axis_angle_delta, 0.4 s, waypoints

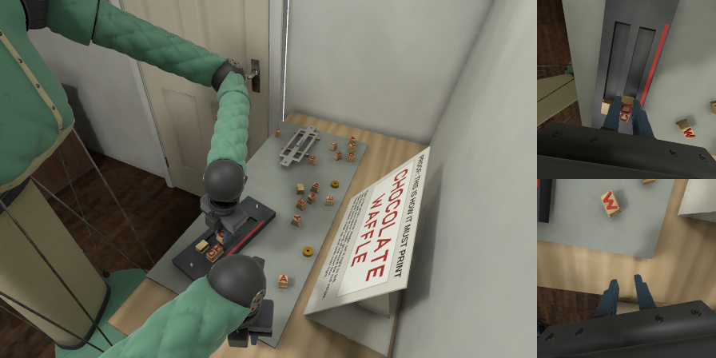R 643 -319 83, 0 0 -100, 100 -3 0, 28. L 562 -72 81, -12 9 -99, 80 -58 -15, 19. Base. Camera 697 -542 709, -3 74 -67, 100 5 1

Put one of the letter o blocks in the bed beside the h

right position: 0.0 0.0 0.0
left position: 0.1 0.0 -1.0; gripper: 1.3
base: 0.0 0.0 0.0
